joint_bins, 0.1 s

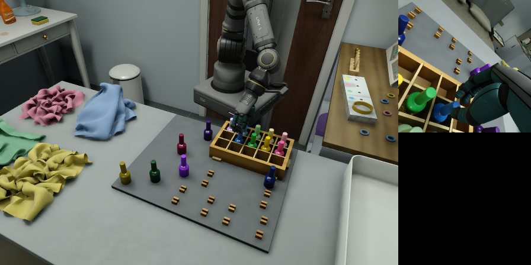R joints -30 0 27 131 -54 43 101, 328 244 887, 2 -2 -100, 100 -8 2, 14, tips 12 27 105, 20 53 105, 6 54 105. Torso joints 473. Base. Camera 948 589 1439, -59 -50 -64, -65 76 1

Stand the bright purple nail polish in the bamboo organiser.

132 128 123 122 132 127 115 73 128 128 128 128 128 128 128 128 128 128 128 128 128
